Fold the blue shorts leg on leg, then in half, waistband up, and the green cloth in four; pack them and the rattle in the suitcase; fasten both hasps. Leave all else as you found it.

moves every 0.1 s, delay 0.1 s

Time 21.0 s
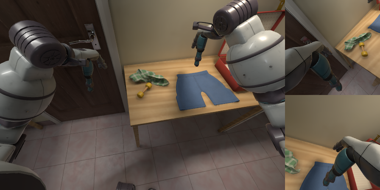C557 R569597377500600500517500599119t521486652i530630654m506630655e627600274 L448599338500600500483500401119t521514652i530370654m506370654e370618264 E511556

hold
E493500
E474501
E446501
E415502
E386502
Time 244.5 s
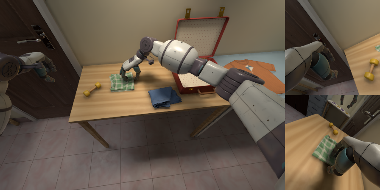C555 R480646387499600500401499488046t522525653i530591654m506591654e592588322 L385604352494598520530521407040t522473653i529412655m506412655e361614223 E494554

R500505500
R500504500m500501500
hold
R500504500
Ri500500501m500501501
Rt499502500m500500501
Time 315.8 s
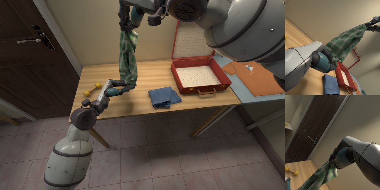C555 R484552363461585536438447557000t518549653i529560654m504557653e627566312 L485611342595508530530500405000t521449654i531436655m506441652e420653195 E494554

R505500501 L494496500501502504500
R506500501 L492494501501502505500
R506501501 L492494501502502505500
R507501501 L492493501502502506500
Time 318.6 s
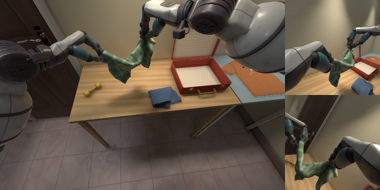C555 R502562365464586537440448561000t518549653i529560654m504557653e643566298 L460571347562573530490545411000t521448654i532436656m506442652e367616237 E494554

R502510500500501500500 L498479502508499508500
R502510500 L498478502508499507500
R502510499500501499500 L498478503508500507500
R502510499 L499479503508500507500t505464483
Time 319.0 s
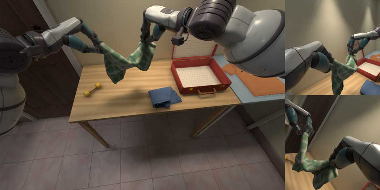C555 R503566365465586537441449562000t518549653i529560654m504557653e643568297 L459561348553575539485554417000t521448654i532436656m506442652e365611243 E494554

R501510499 L499480503507500507500
R501510499499501500500 L499480503507499506500
R501510499 L499481502506499506500
R500509499 L499482502506500506500
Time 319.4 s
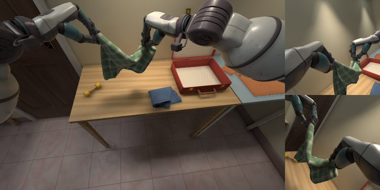C555 R504570365465586537441449563000t518549653i529560654m504557653e644570295 L458553349545576547480560422000t521448654i532436656m506442652e363606248 E494554

R501509499 L500482503506500506500
R501509499 L500483503506500505500
R500508499 L500485502505500504500
R500507499500501499500 L500486502505499504500
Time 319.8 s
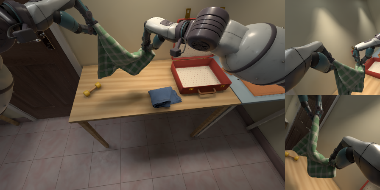C555 R504574365465586537441449563000t518549653i529560654m504557653e644572294 L458545351539575553475564427000t521448654i532436656m506442652e362602253 E494554

R500507499 L500487502505499504500
R500507500e501499499 L500487501504500504500
R500506500499500500500 L500489501503500503500
L500493501502500502500
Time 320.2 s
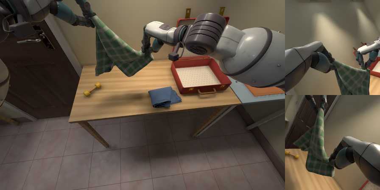C555 R504577364466587537441450564000t518549653i529560654m504557653e644572294 L457540352534574558472567431000t521448654i532436656m506442652e362598257 E494554

hold
hold
hold
hold
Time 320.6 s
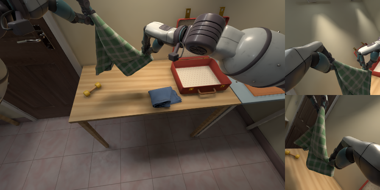C555 R504577364466587536441450564000t518549653i529560654m504557653e644572294 L457540352534574558472567431000t521448654i532435656m506442652e362598257 E494554

hold
Rt507535484i499479490m503493496 L504499501
Rt505517493i500498499m502504500 L509498501
Rt504490499i500519501m499525503 L513497501
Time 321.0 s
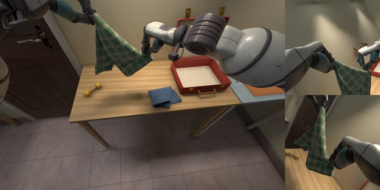C555 R504577364466587536441450564000t518549653i530561654m506560654e644572294 L459539352534574558472567431000t521448654i532435656m506442652e363598259 E494554

Rt503471500i500532501m499535501 L515496502
Rt504464501i500534499m500527501 L516496502
Rt501476500m501517499 L517496502
R503501500498500502500t500491500i500509499m501508499 L517496502
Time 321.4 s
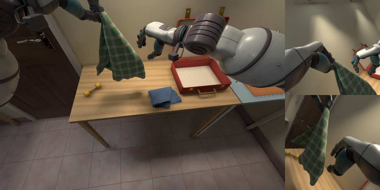C555 R504577364466587536441450564056t522519653i530597654m506593655e644572294 L466538353534574558472567431000t521448654i532435656m506442652e368598266 E494554

R507502500495500504500 L516495502
R510502501493500505500m500502500 L513496501
R511501501492499506500t500501500 L511497500
R512502501491499506500
